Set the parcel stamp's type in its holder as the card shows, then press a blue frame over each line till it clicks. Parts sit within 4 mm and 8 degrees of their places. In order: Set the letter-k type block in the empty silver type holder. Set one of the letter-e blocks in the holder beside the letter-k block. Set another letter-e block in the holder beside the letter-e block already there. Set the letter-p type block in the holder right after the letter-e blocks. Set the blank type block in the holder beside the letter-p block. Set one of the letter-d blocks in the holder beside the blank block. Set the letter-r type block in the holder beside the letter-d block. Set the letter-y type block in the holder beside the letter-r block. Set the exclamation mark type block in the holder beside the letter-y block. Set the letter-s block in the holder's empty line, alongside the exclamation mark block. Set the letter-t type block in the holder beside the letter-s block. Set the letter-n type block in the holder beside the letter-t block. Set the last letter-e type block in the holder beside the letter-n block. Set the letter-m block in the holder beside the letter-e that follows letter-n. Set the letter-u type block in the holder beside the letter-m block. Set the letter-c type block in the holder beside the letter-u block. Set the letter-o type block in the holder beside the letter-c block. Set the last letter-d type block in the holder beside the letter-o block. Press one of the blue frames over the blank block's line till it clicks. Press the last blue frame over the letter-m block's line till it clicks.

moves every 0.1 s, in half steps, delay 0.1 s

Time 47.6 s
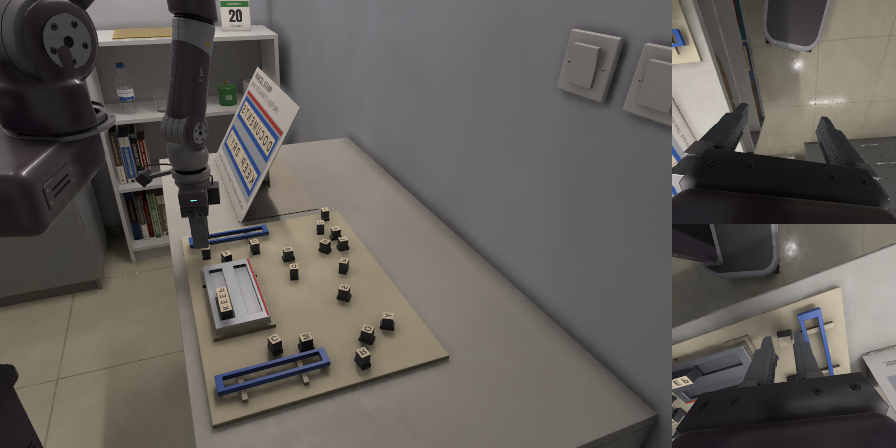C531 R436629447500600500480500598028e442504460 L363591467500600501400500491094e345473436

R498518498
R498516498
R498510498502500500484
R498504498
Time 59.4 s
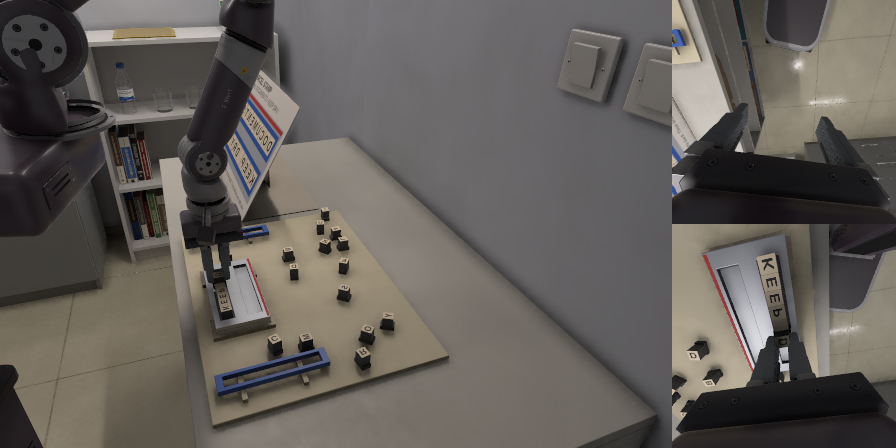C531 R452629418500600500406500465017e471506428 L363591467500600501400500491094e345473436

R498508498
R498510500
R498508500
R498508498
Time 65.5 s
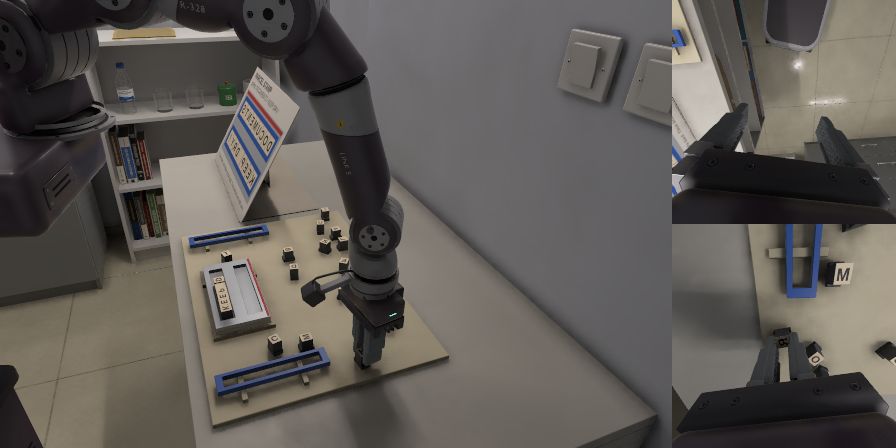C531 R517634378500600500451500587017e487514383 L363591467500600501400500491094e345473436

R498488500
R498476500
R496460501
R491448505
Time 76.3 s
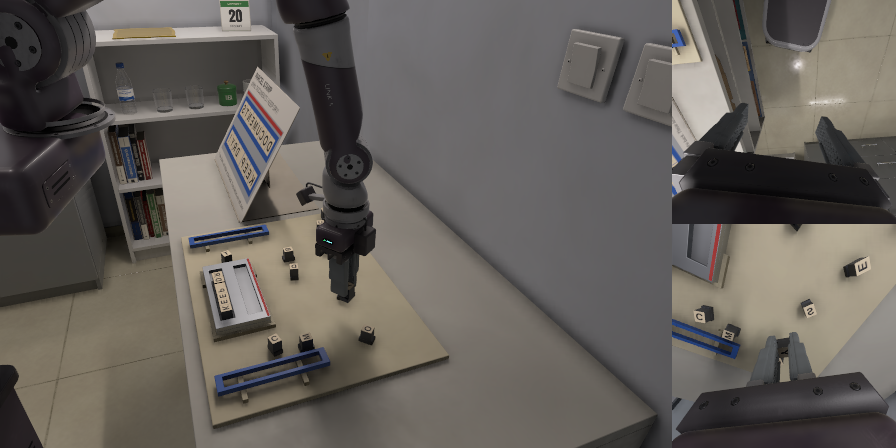C531 R507622403501600500562500578017e483499402 L363591467500600501400500491094e345473436

R468498511502592500500
R468498511502588500500
R464498513500580500500
R453498517500562500500
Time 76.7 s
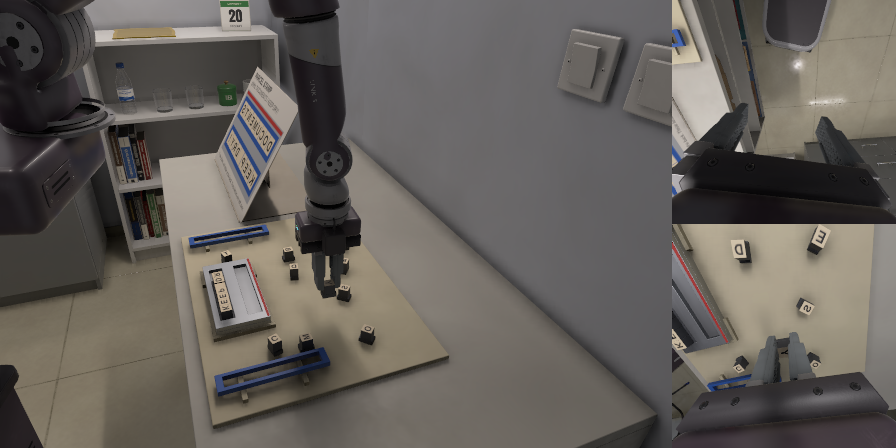C531 R500622406501600500598499520017e482497404 L363591467500600501400500491094e345473436

R440498524500540500500
R419498531500512502500e491492537 Le502500498
R404498536500490502500e487494549 Le500500498
R393498543502476500500
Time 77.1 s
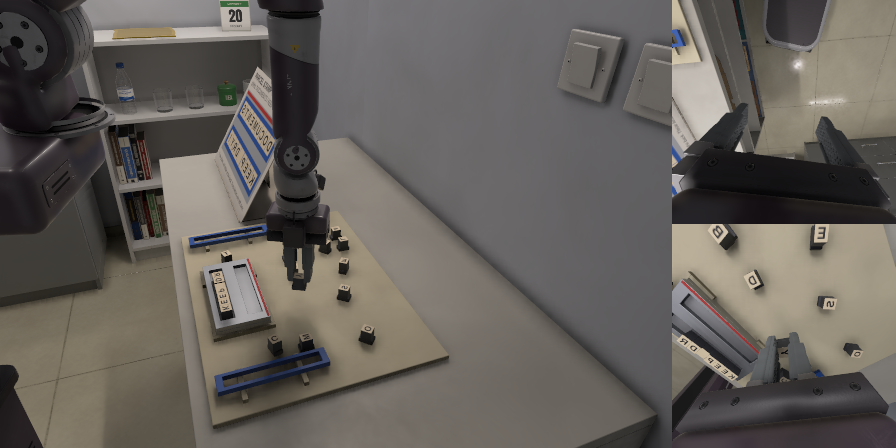C531 R486622411500600500599500489017e480495410 L363590467500600501400500491094e345473435

R386498544502466500500
R386498544502460500500
R395498539502458502500
R414502532502460502500
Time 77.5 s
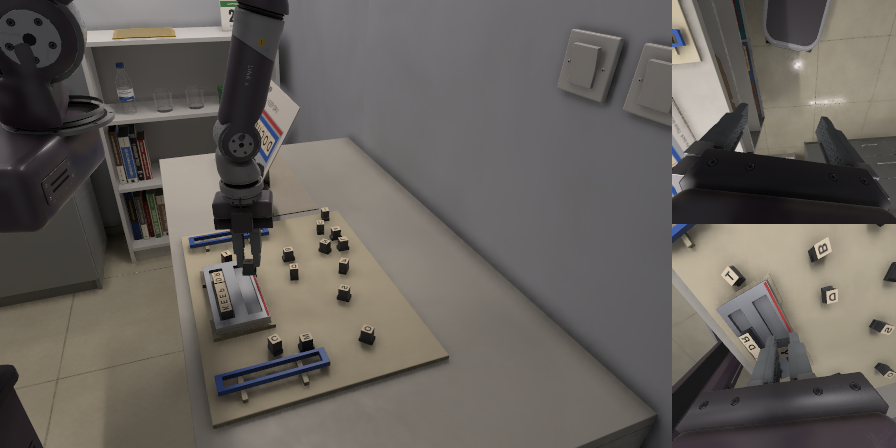C531 R463622421501600500599499511017e472496426 L363591467500600501400500491094e345473435

R440506524502468502500
R464516511502480502500
R483522504
R494518499502498500500
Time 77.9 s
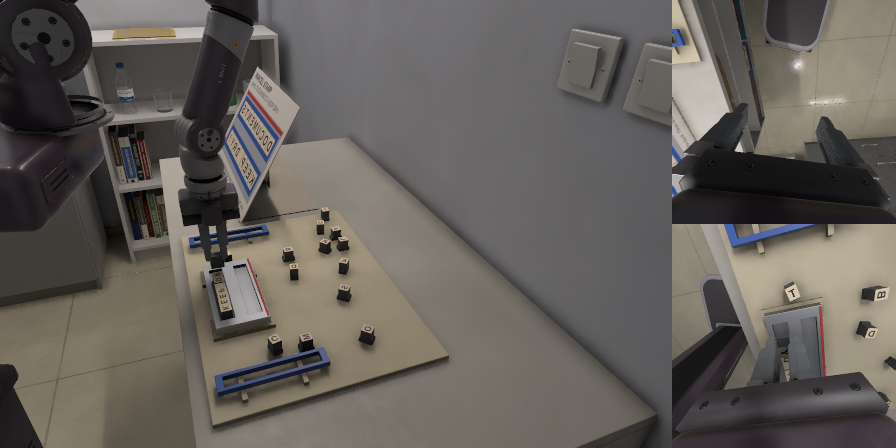C531 R448624427500600500594500534017e464501439 L363591467500600501400500491094e345473435

R498512500
R498506500
hold
R498498498
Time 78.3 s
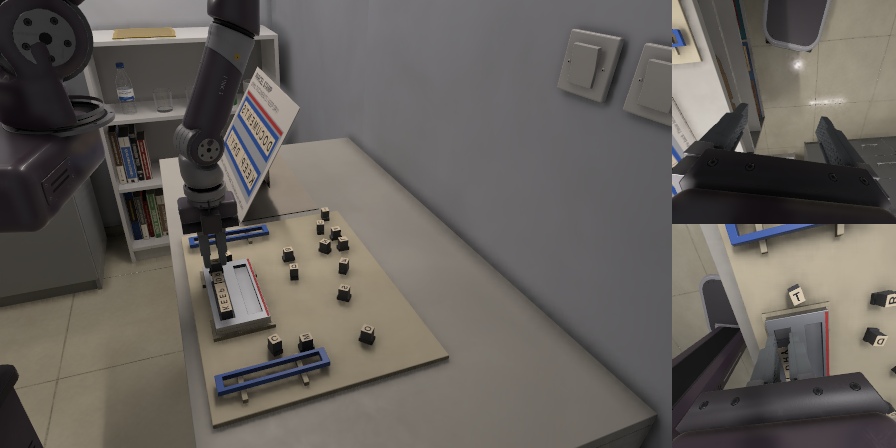C531 R448627427500600500594500535017e464504440 L363591467500600501400500491094e345473435

hold
hold
R499502494
R499504492
R501506494
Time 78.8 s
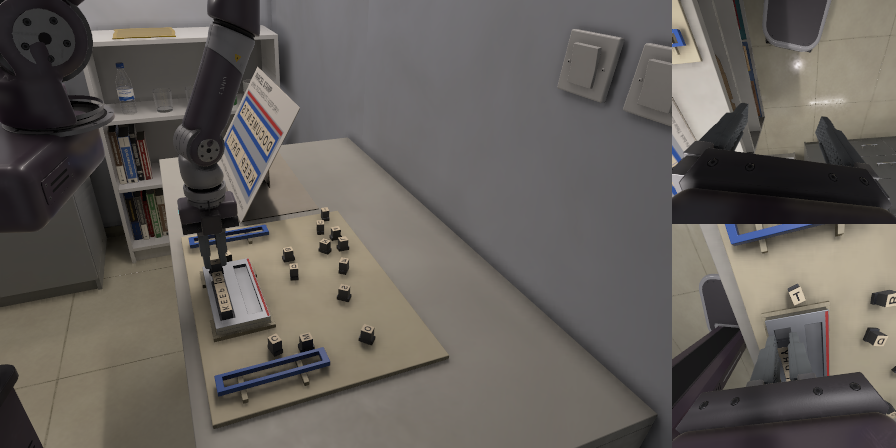C531 R448627426500600500594500535017e465504439 L363591467500600501400500491094e345473435

R501508496
R498508498
R498508500
R498508500
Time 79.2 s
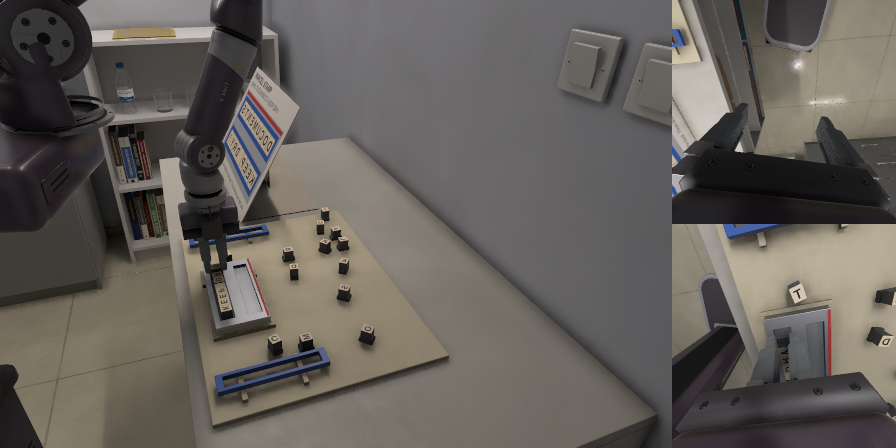C531 R449629426500600500594500535017e466506439 L363591467500600501400500491094e345473435

R498508498
R498508498
R498498498
hold
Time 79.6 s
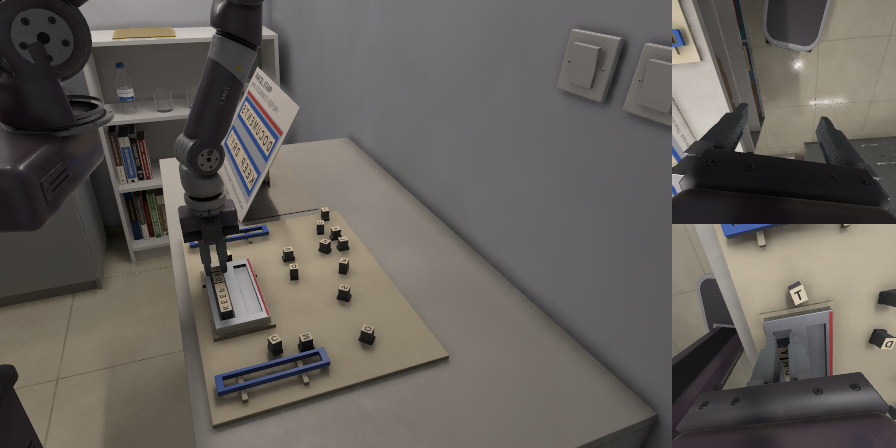C531 R449630426501600500594499535017e466508439 L363591467500600501400500491094e345473435

hold
hold
hold
hold
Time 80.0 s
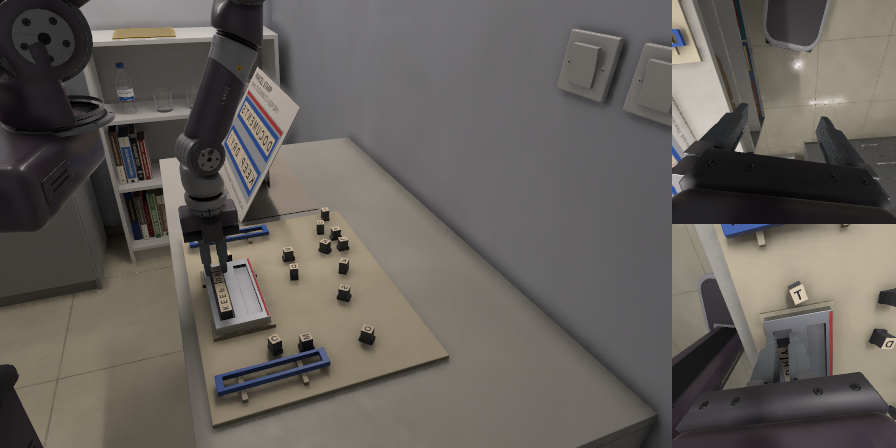C531 R449630426500600500594500535017e466507439 L363591467500600501400500491094e345473435

R501498494
R501498490
R501498492
hold
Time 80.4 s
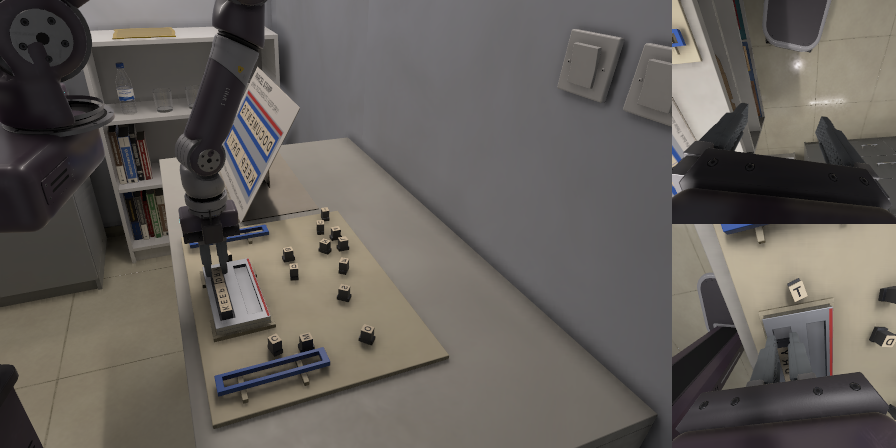C531 R449630425500600501594500535017e467507438 L363591467500600501400500491094e345473435

hold
R498498498
hold
hold
hold
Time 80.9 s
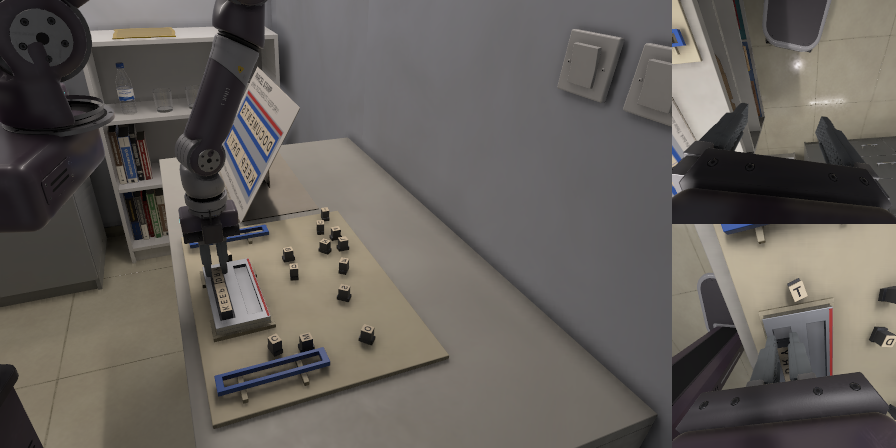C531 R449630425500600501594500535017e467507438 L363591467500600501400500491094e345473435

R498498498
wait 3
R498498498500500500511
R499498496
hold
hold
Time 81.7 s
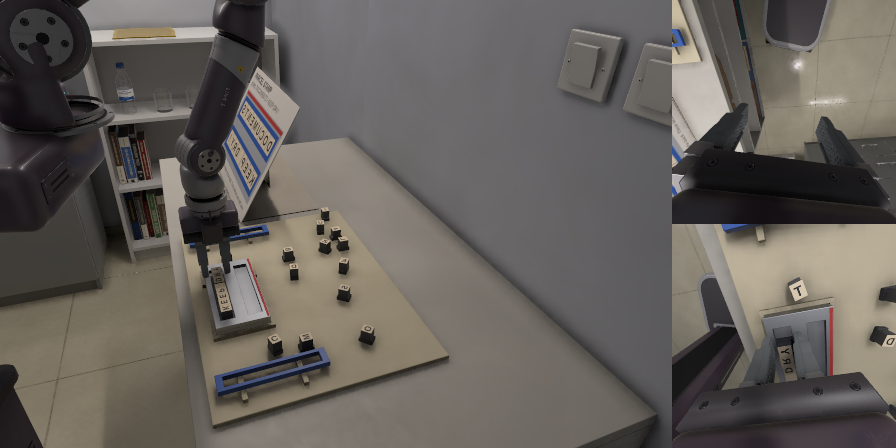C531 R449630425500600500594500535028e467507438 L363591467500600501400500491094e345473435

R500496498
R500490498
R498484500
R500476502
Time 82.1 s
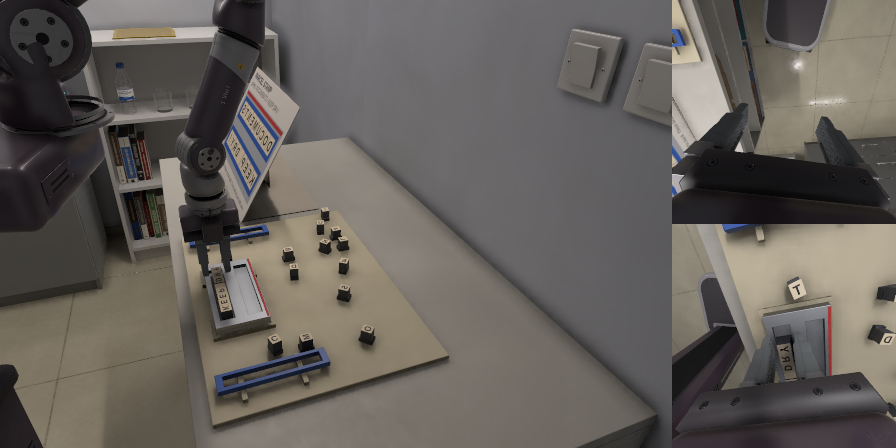C531 R449629425500600500594500535028e467505437 L363591467500600501400500491094e345473435

R507472509500498500500
R520482527500494500500
R537494550500490500500
R556498573500488500500
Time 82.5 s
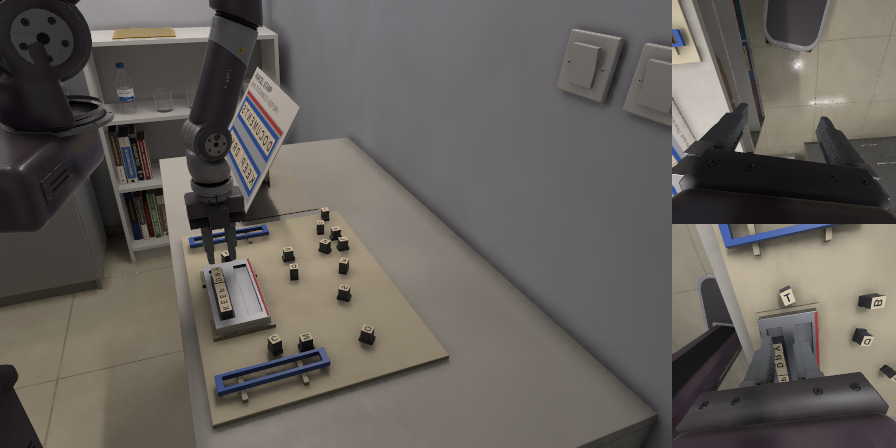C531 R452625429500600500593500538028e465500438 L363591467500600501400500491094e345473435

R568498591500488500500
R574498600500488500500
R574498600500486500500
R569498593500476498500
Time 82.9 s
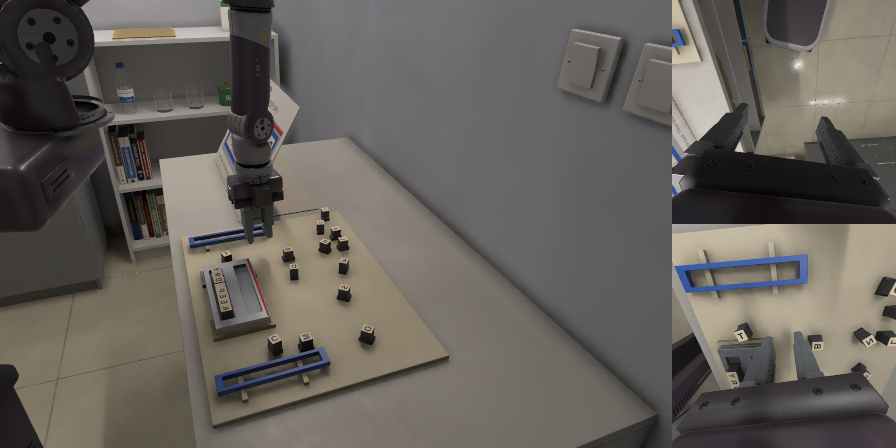C531 R468625450500600500589500546028e463498445 L363591467500600501400500491094e345473435

R563498584502462498500
R559498577502440500500
R553498568502422500500
R551498564502406500500
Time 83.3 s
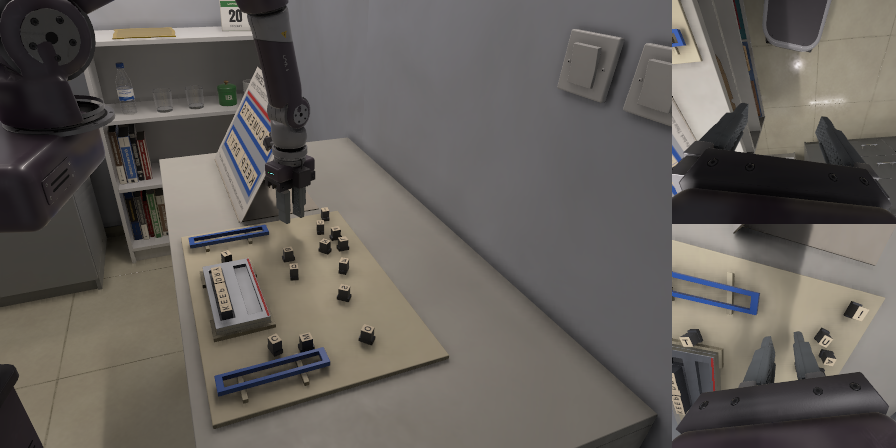C531 R484625471500600500559501581028e464504451 L363591467500600501400500491094e345473435

R548498562502400498500
R544498559502404498500
R539500552502416500500
R529506539502438500500
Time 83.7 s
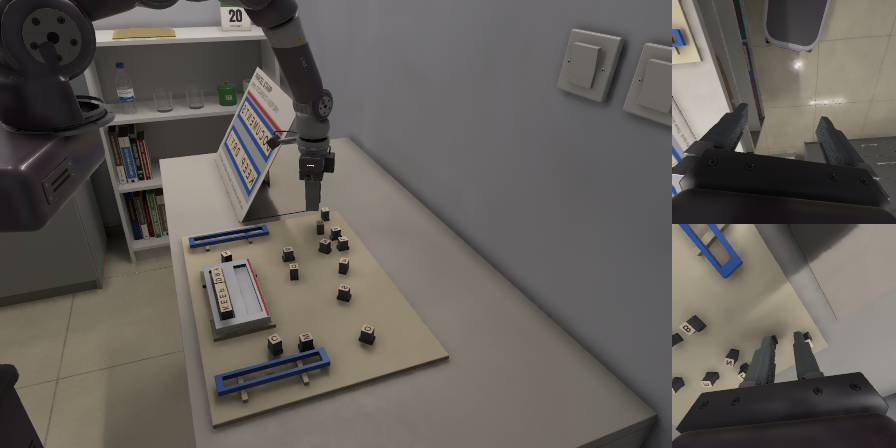C531 R493625483500600500499500600028e465509453 L363591467500600501400500491094e345473435

R517510525502460498500
R508510513500480498500
R501506504500494498500
hold
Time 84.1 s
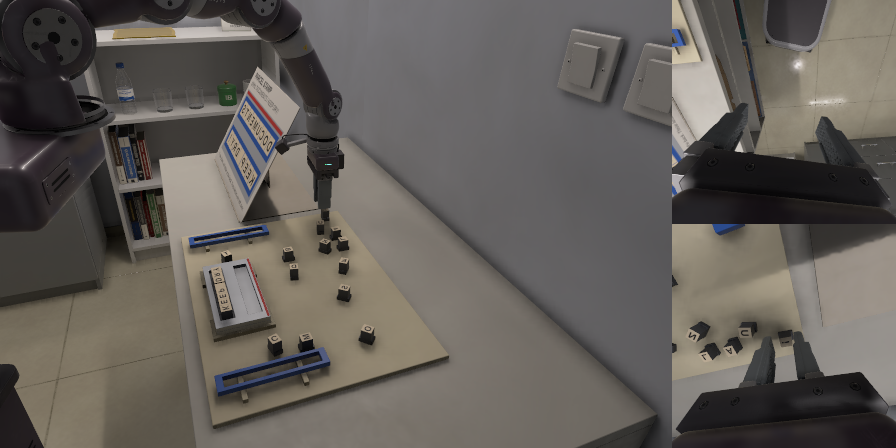C531 R496627488500600500473500596028e466517455 L363591467500600501400500491094e345473435

hold
hold
hold
R498498498
R496504497
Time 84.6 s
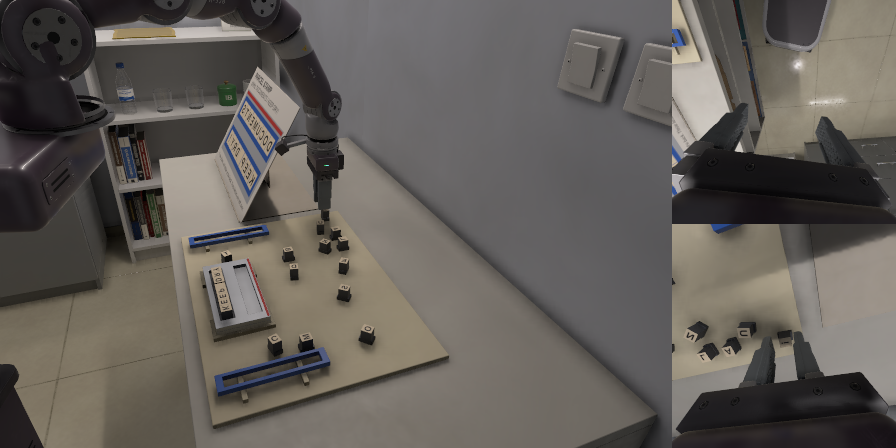C531 R496628488500600500473500596028e466517455 L363591467500600501400500491094e345473435

R496510497
R496516497
R496522497
R496520497
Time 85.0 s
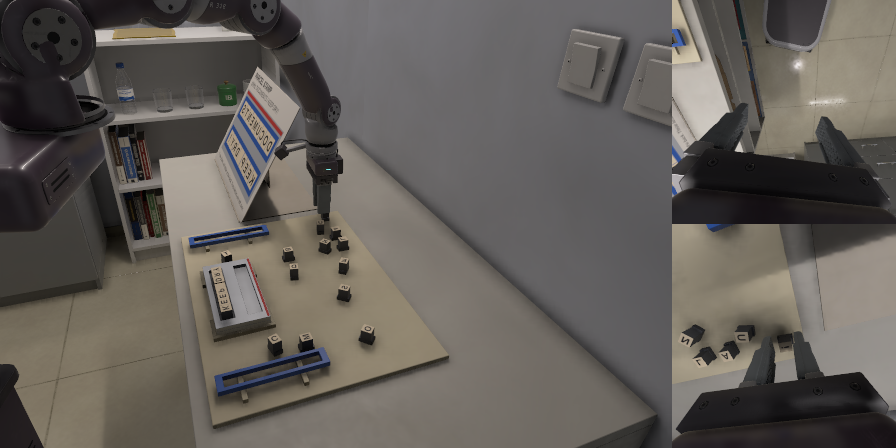C531 R496632488500600500473500596028e466521455 L363591467500600501400500491094e345473435

R498512498500500500484
hold
R498498498
hold
R498496498
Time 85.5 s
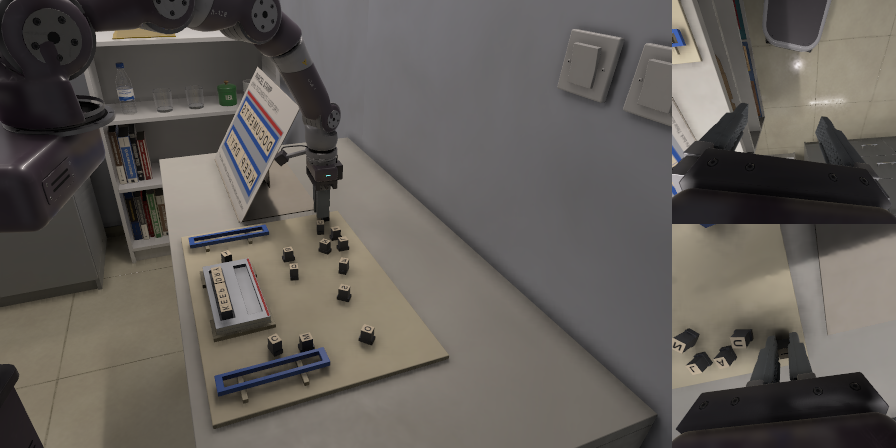C531 R496634488500600500473500596017e466523455 L363591467500600501400500491094e345473435

R498486498
R498474498
R495458495
R490446488
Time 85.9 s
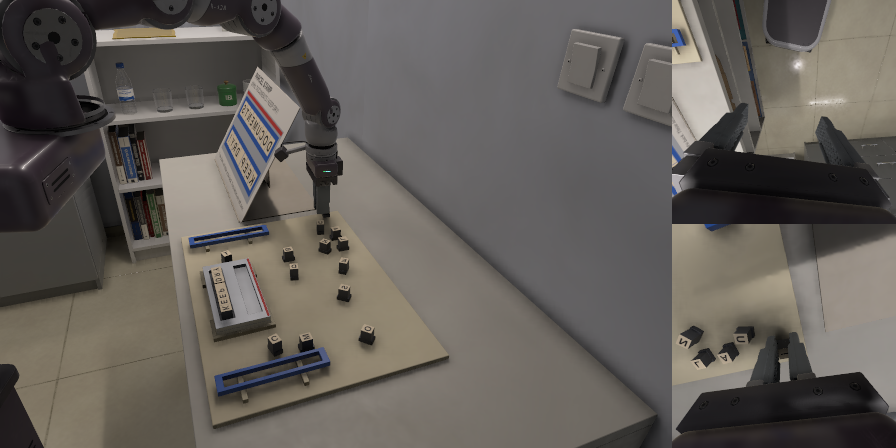C531 R496630488500600500473500596017e466520455 L363591467500600501400500491094e345473435

R478452472
R460470454
R441484431
R426492412500502502500
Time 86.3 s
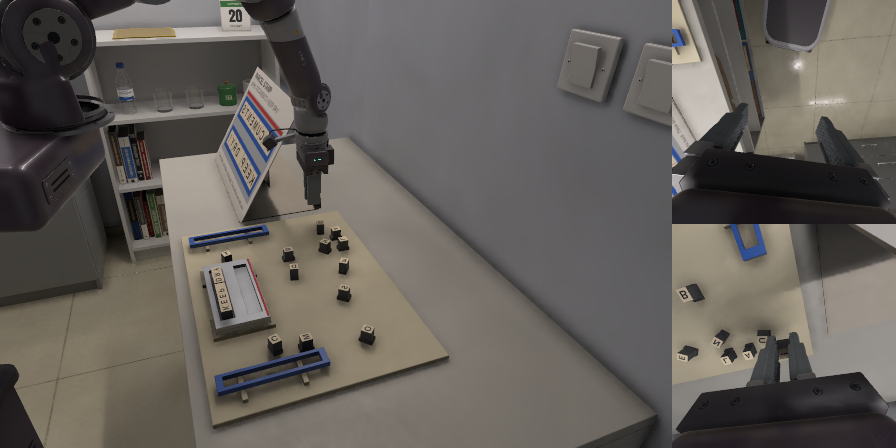C531 R490622480501600500473500596017e464507454 L363591467500600501400500491094e345473435

R417496403
R413498400500502502500
R414498398498504500500
R419498403498506500500
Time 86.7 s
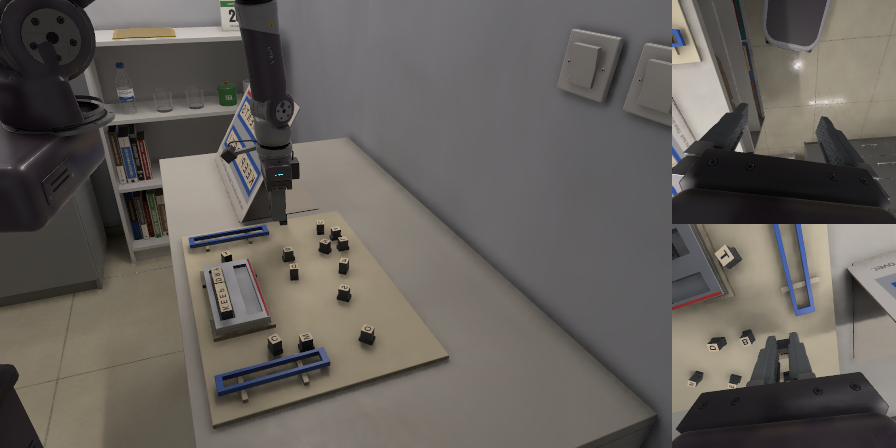C531 R470622457501600501475499597017e460496447 L363591467500600501400500491094e345473435

R427498417500518502500
R440498429500534502500
R453498447498556500500
R464500458498576500500e511506508 Le500500498
